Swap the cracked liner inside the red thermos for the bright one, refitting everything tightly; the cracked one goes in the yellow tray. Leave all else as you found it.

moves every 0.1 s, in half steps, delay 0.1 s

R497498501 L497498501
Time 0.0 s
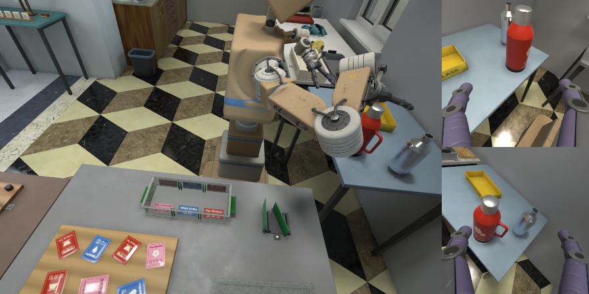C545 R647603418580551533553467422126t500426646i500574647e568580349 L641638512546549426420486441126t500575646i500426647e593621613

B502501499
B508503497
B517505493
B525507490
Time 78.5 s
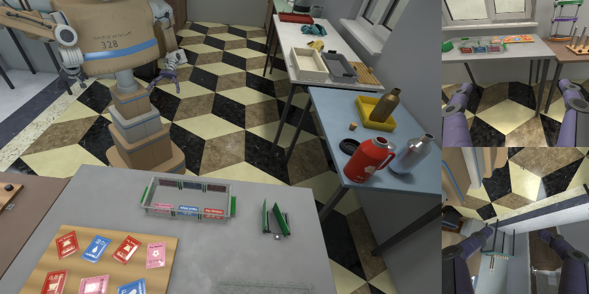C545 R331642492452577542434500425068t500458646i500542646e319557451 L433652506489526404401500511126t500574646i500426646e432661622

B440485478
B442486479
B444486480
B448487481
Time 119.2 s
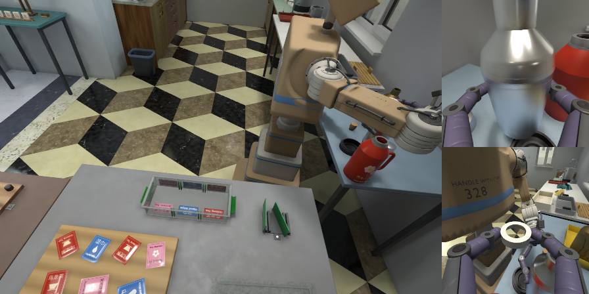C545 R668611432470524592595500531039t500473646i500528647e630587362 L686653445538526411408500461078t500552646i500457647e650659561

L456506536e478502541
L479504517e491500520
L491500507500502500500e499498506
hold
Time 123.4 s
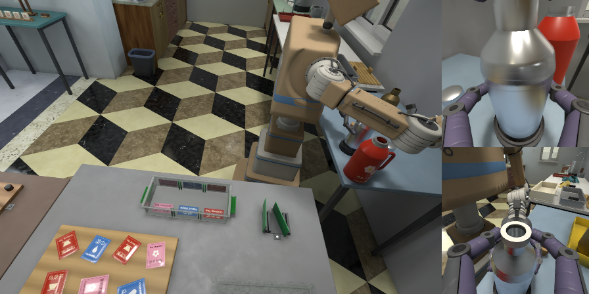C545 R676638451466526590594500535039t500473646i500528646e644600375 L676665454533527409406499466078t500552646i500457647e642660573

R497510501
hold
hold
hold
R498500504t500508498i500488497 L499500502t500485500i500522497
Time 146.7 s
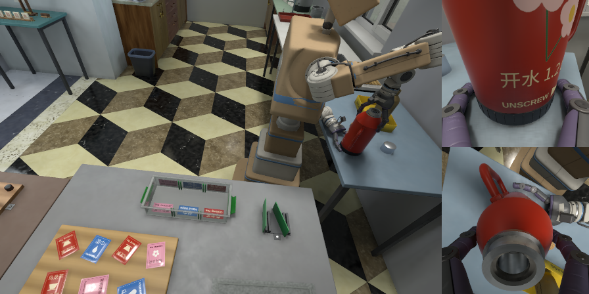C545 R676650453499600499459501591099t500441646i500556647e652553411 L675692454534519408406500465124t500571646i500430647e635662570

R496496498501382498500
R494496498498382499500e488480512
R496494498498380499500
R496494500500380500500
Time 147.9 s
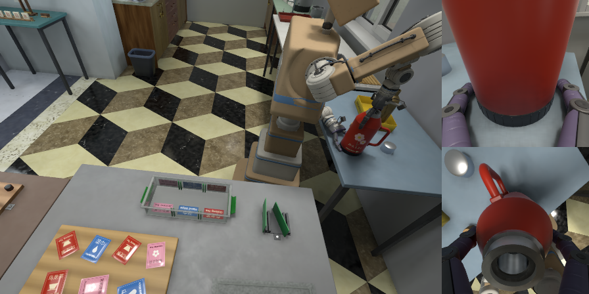C545 R675651453502600500420501441099t500441646i500556647e647546416 L675692454534518408406500465124t500571646i500430647e635662571

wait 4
L496498498
hold
hold
hold
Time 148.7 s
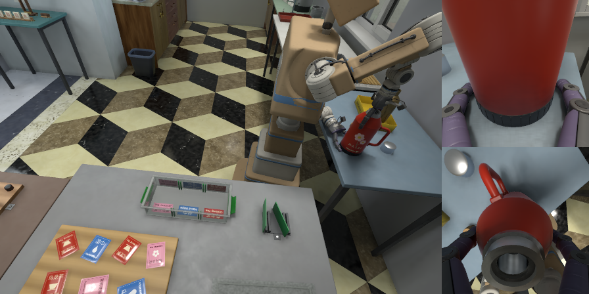C545 R675651453502600500420502440099t500441646i500556647e647546416 L675692454534519408406500465124t500571646i500430647e635662570

Lt500488500i500512500
hold
Lt500489500i500511500
Lt500494500i500498500
L498498499t500499502i500511502
Lt500484503i500536500
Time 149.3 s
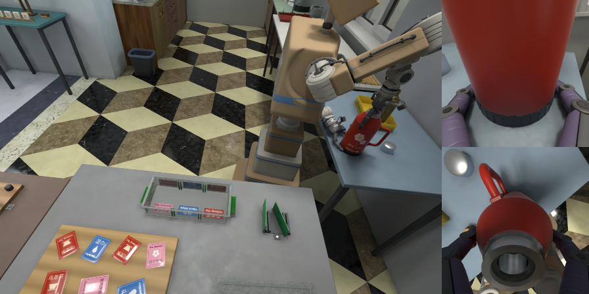C545 R675651453501600500420501440099t500441646i500556647e647546416 L675692454534519408406500465104t500560646i500438646e635662570

Lt500468501i500559492
Lt500461498i500561488
R496500498500506500500 Lt500459496i500561486
R496500498500514500500 Lt500459496
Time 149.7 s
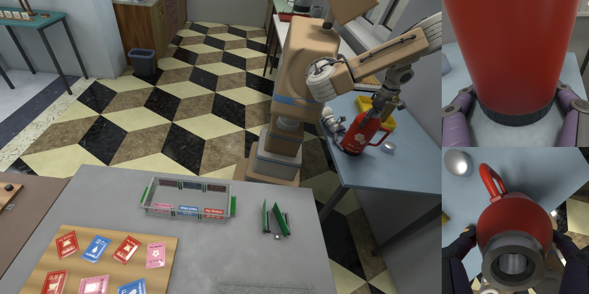C545 R675651453501600500420501441099t500441646i500556647e647546416 L676692455534518408406500465101t500560648i500442647e635662571

R496500498500530500500 Li500562486
R496500498500548500500
R496500498500556500500
R496500498500554500500e504506500
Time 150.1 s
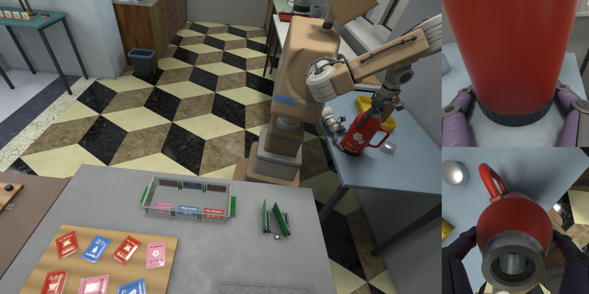C545 R675651453501600500410501457099t500441646i500556647e648547415 L675692454534518408406500465100t500559647i500442647e635662570

R496500500500550500500
R497500501500546500500
R498500499500536500500
hold
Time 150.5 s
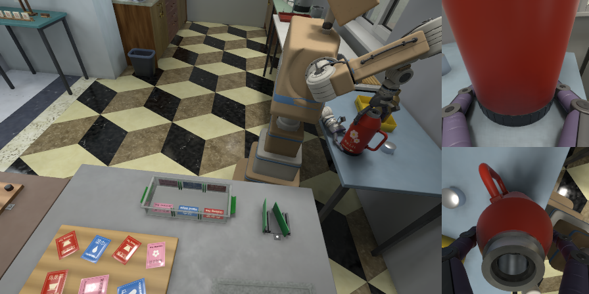C545 R675651453501600500400501491099t500441646i500556647e648548415 L675692454534519408406500465100t500559647i500442647e635662570

hold
hold
R497498501500518500500
R497498501500530500500
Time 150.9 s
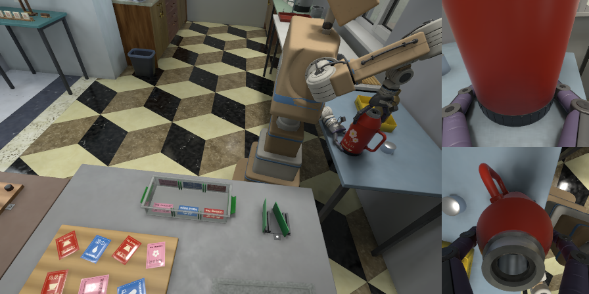C545 R675651453501600499400501498099t500441646i500556647e649548415 L675692454534519408406500465100t500559647i500442647e636662570

R498500499500526500500
hold
hold
R498498499500516500500
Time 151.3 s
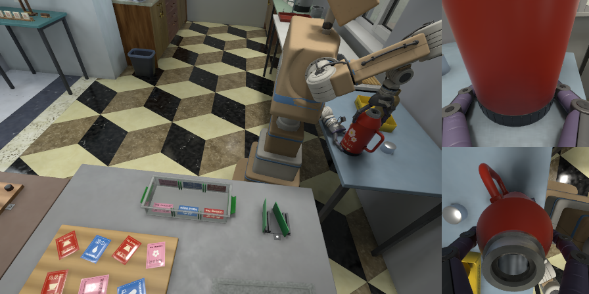C545 R675651453501600499401501513099t500441646i500556647e649549414 L675692454534519408406500466100t500559647i500442647e636662570

R497498501500530500500
R497498501501524498500
R498498499
R498498499500504500500
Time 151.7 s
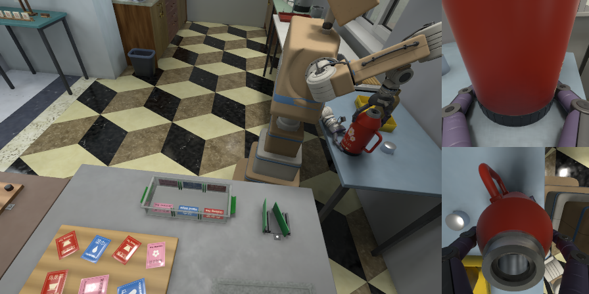C545 R675651453501600499403501525099t500441646i500556647e649549414 L675692454533519408406500466100t500559647i500442647e636662571

hold
hold
R498498499500516500500
R498498499500528500500
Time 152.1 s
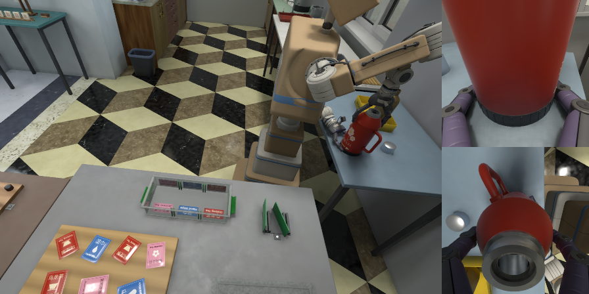C545 R675651453501600499403501526099t500441646i500556647e650550414 L675692454533519408406500466100t500559647i500442647e636662571

R497498501500524500500
hold
R498498499
hold
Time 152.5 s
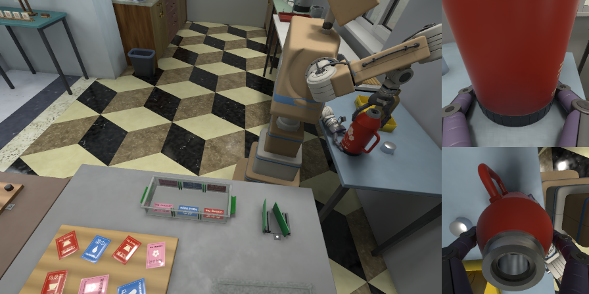C545 R675651453500600499407501536099t500441646i500556647e650550414 L675692454532519407406500467100t500559647i500442647e637662571

R500498500501508498500
R500498500501516498500
R500498500500522500500
R500498500500520500500
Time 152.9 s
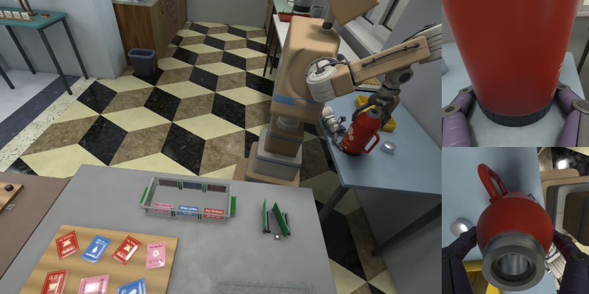C545 R675651453501600499408501539099t500441646i500556647e650550413 L675692454531519407405500468100t500559647i500442647e637662571

hold
hold
Rt500531500i500453493
R500496500t500511501i500483501
R500494500t500499500i500501500
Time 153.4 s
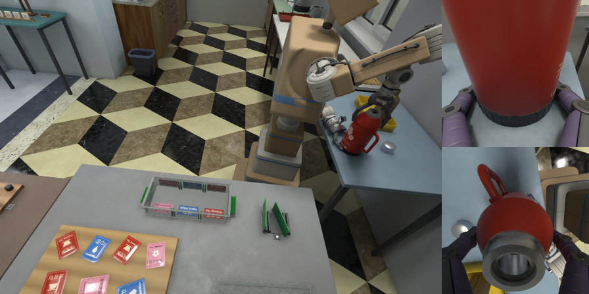C545 R675651453500600499409501541099t500441646i500556647e650551414 L675692454530519406405500470100t500559646i500442647e638661571

R497484501t500497500i500503500
R497454501t500495500i500504501e481472498
R497426501t500489500i500513500e468456499
R497418501t500489499
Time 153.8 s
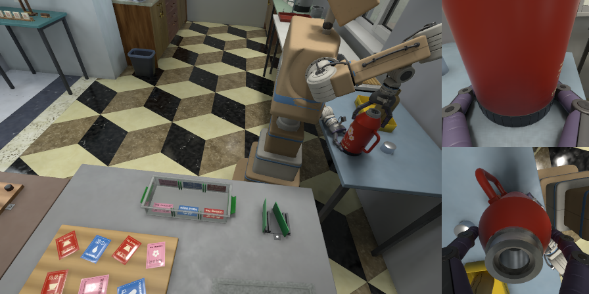C545 R676647453501600499411501545107t500437646i500561647e649548413 L675692454532519407406500467100t500559646i500442647e636662571

R496432500t500494499i500506499
R498458499t500499500
R498484499t500502501
hold
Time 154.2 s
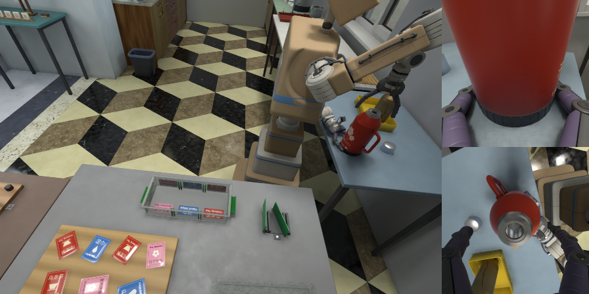C545 R675634453501600499411501546126t500428646i500570647e643541413 L675692454534519408406500465100t500559646i500442647e636662570

Rt500501500
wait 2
Re505506498
Re516520489
Re525532483
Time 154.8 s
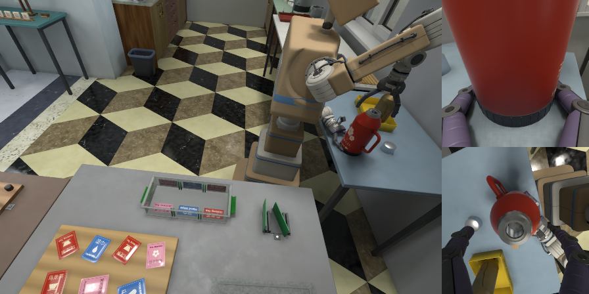C545 R675634453501600499411501546124t500429646i500570646e643541413 L675692454534519408406500465100t500559646i500442647e635662570

R498496499t500503500i500497500e528538481
R500486504503506499500t500512500i500488500e517524486
R503474512506514496500t500512500i500488500e502506490
R518474538511522494500t500510500i500488500
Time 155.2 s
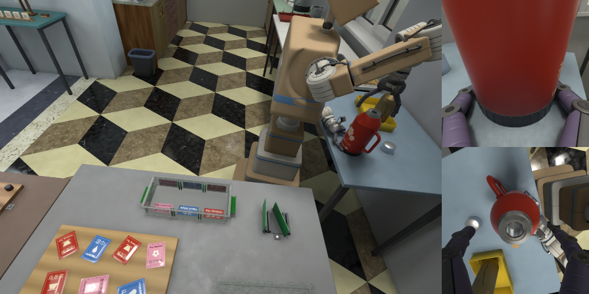C545 R676633454501600500412501547116t500433646i500566647e647547409 L675692454534519408406500465100t500559646i500442647e635662570

R536486572515528491500t500506500i500488500
R547518592516530489500t500504500i500488500
R546552596515530487500t500505500i500488500
R539582582513526486500t500506500i500488500
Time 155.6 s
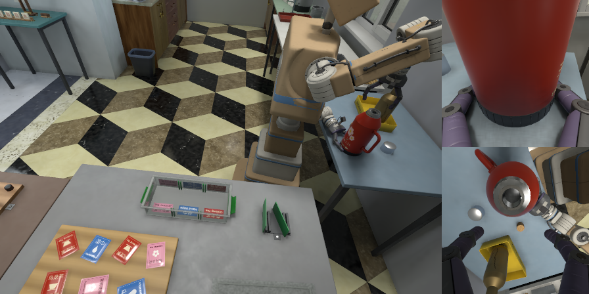C545 R684633468508599509423500564087t500445646i500549647e652552418 L675692454534519408406500465100t500559646i500442647e635662570

R533598569512524488500t500508500i500488500
R528610562511522490500t500509500i500495500
R525610557509520489500t500509500i500495500
R522610549510520487500t500508500
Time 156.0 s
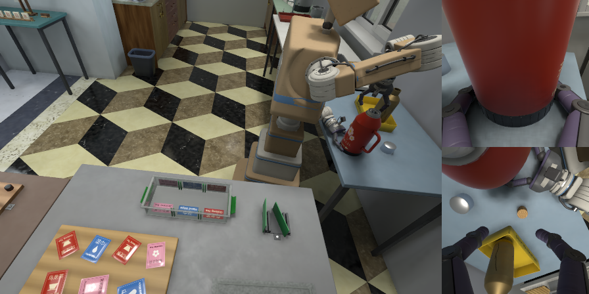C545 R690650481516598514434500575069t500453646i500538647e658564425 L675692454534519408406500465100t500559646i500442647e635662570

R517610540511522485500t500507500e520600530
R509592524509518489500t500504500i500490499e514596513
R500570509t500501500i500499500e508580501
R498540499502502496500t500502500e504552495
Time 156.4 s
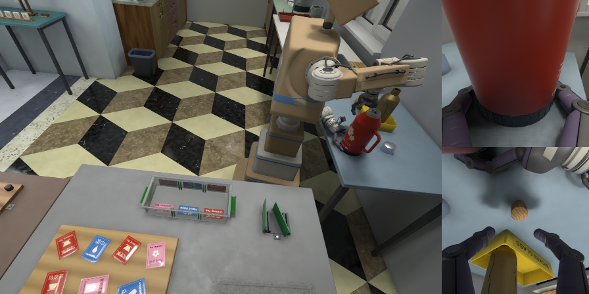C545 R695672490525595516445500584056t500462646i500534647e662583432 L675692454534519408406500465100t500559646i500442647e635662570

Re502522496
Rt500502500
hold
R496498498t500503500i500498500
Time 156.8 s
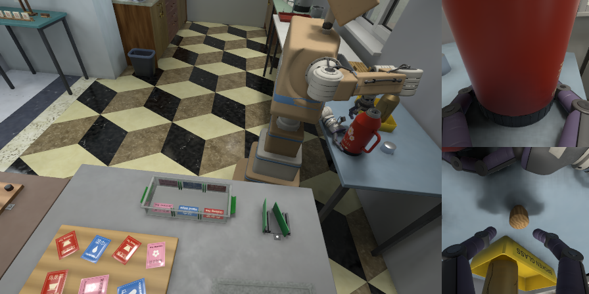C545 R695677490526595517446500584055t500463646i500534647e662589431 L675692454534519408406500465100t500559646i500442647e635662570

R495510502t500505500i500495500
R489524504t500505500
R489530504t500505500i500495500e499538502
R493526501t500506500i500495500e499538497
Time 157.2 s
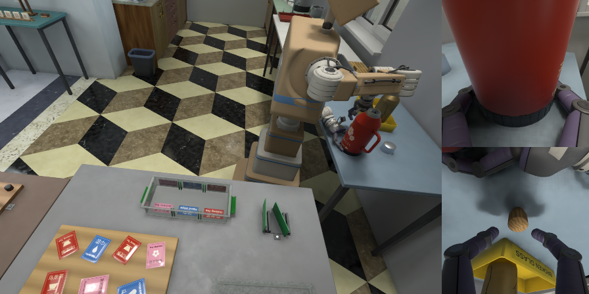C545 R694680491526595517446500584047t500468646i500531647e662591432 L675692454534519408406500465100t500559646i500442647e635662570

R496518498t500506500i500495500
Rt500506500i500495500
Rt500506500i500495500
Rt500506500i500495500
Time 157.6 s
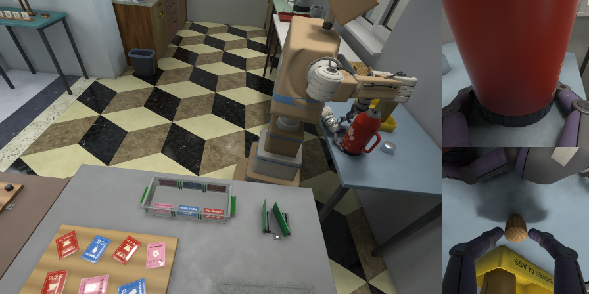C545 R694684491526595517446500584035t500475646i500526647e662596432 L675692454534519408406500465100t500559646i500442647e635662570

Rt500503500i500498500
Rt500510496i500485495
Rt500523489i500466484
Rt500534481i500452470
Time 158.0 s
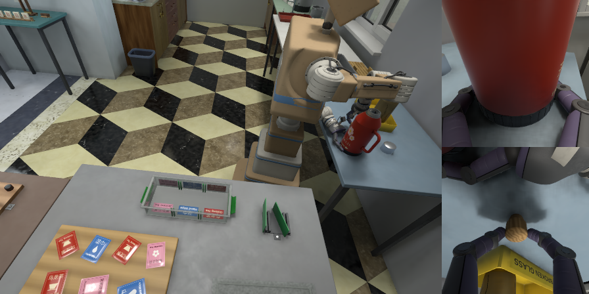C545 R694684491526595517446500584029t500479646i500524647e662596432 L675692454534518408406500465100t500559646i500442647e635662570

Ri500452469
Ri500451469
R498488499
R498474499
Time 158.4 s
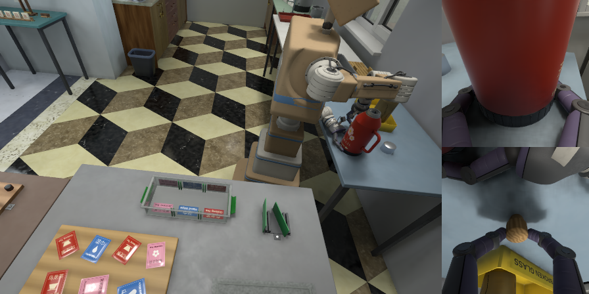C545 R694684491526595517446500584026t500481645i500523646e662596432 L675692454534518408406500465100t500559646i500442647e635662570

R495448496500506500500
R492422492500514500500
R487398479500516500500e499428482 Le503500497
R481382468500512500500e496412470
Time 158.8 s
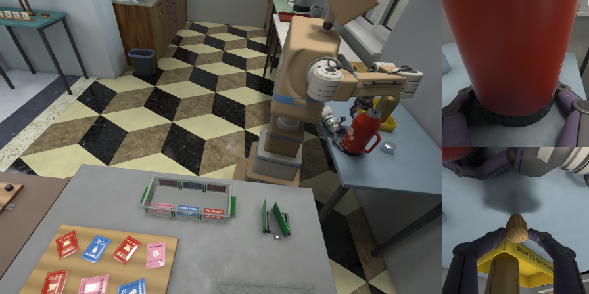C545 R693672490528595515451500587026t500481645i500523646e662590431 L675692454534518408406500465100t500559646i500442647e635662570

R479372458500508500500e487394459
R478372456499506502500e475386461
R478372456499506502500e463380460
R475372457e449382461
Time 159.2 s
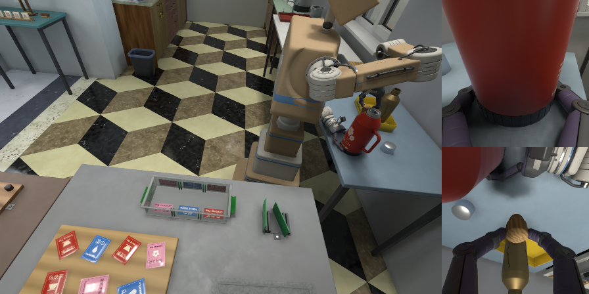C545 R689647482529595514456500590026t500481645i500523646e660570423 L675692454534518408406500465100t500559646i500442647e635662570

R474372454499504502500e443394456
R473376447499506502500e440410452
R466394433499508502500e434424441
R457418414499510502500e435444424
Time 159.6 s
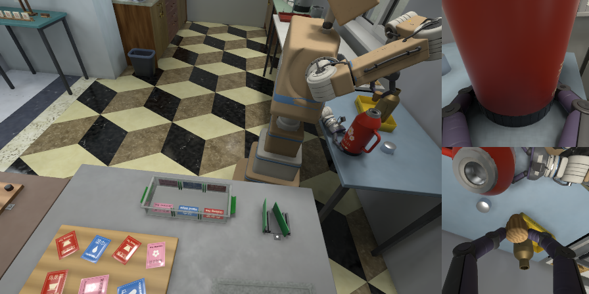C545 R684622472529595513460500591026t500481645i500523646e649548414 L675692454534518408406500465100t500559646i500442647e636662570

R453456408499510502500e447472416
R456492411499510502500
R468520438499508502500
R482534471
